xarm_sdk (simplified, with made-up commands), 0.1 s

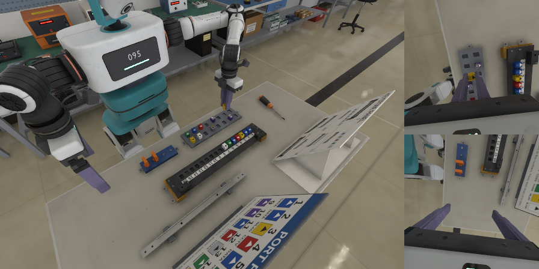R 365 -297 248, 0 0 -100, 99 -12 0, 128. L 338 296 96, 0 0 -100, 99 -12 0, 21. Base. Camera 750 -260 679, -47 45 -76, 70 71 -1
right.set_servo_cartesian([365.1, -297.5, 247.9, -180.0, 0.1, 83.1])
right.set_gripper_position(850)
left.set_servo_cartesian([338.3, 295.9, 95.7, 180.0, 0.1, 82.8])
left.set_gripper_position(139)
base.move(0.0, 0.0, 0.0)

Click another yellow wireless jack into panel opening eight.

right.set_servo_cartesian([365.3, -297.6, 247.9, -180.0, 0.1, 83.1])
left.set_servo_cartesian([365.6, 259.3, 96.4, 179.9, 0.1, 82.8])
left.set_gripper_position(0)
base.move(0.1, 0.0, 0.0)
